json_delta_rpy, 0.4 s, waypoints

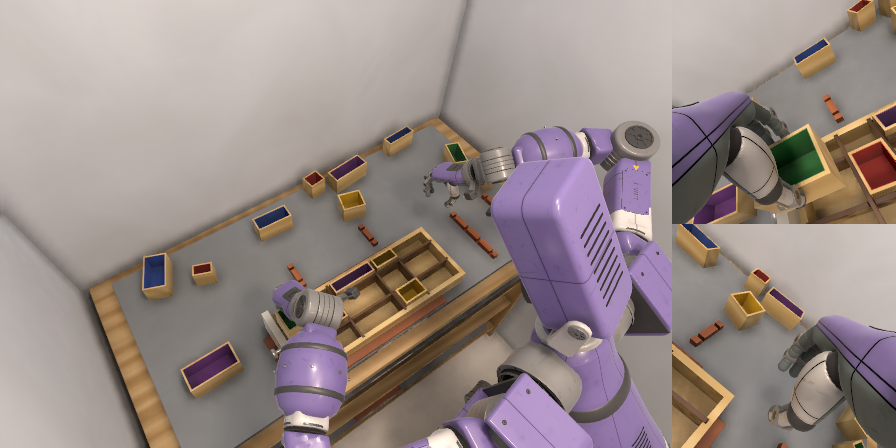R 495 -217 184, 0 0 -100, 100 0 0, 42, tips 12 23 124, 21 79 125, 4 80 125, -10 40 66. L 510 258 177, -2 -1 -100, -100 7 2, 55, tips 14 -14 126, 26 -83 126, 2 -85 126, -10 -40 66. Base. Camera 147 492 1104, 42 -40 -81, -69 -72 0

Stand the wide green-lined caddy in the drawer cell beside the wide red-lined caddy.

{"right": {"position": {"x": 0.4, "y": 0.1, "z": -0.1}, "rotation": {"roll": -0.1, "pitch": 0.0, "yaw": 0.0}, "thumb": {"thumb_x": -0.1, "thumb_y": 0.0, "thumb_z": 0.0}, "index": {"index_x": 0.7, "index_y": -0.1, "index_z": 0.0}, "middle": {"middle_x": 0.0, "middle_y": -0.2, "middle_z": 0.0}, "ring": {"ring_x": 0.0, "ring_y": 0.0, "ring_z": 0.6}}, "left": {"position": {"x": -9.0, "y": -7.1, "z": -32.7}, "rotation": {"roll": -0.5, "pitch": 0.5, "yaw": -1.7}, "grip": 0.42, "thumb": {"thumb_x": 0.2, "thumb_y": -16.0, "thumb_z": -1.3}, "index": {"index_x": -0.4, "index_y": 7.1, "index_z": -0.2}, "middle": {"middle_x": 0.0, "middle_y": 7.8, "middle_z": -1.1}, "ring": {"ring_x": 0.0, "ring_y": 0.7, "ring_z": 0.0}}, "base": {"forward": 0.0, "left": 0.1, "turn_left": 0.0}}
